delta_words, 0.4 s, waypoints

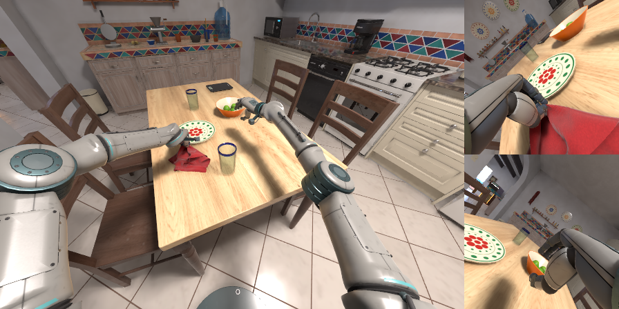R 38 388 720, -37 78 51, -45 -63 64, 45, tips 15 18 122, 21 77 123, 4 77 123, -13 78 119, -28 80 107. L -227 505 604, -2 98 21, 15 21 -97, 0, tips 16 -47 118, 21 -60 122, 4 -56 121, -12 -54 120, -28 -56 107. Camera 545, 0 69 73, 100 0 0

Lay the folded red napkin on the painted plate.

R right 0 tipaway 0 close 1t500500500m500499500l500500500 L left 12 down 10 tipnear 2t502490495i499512496m500501500r500500500l500498500
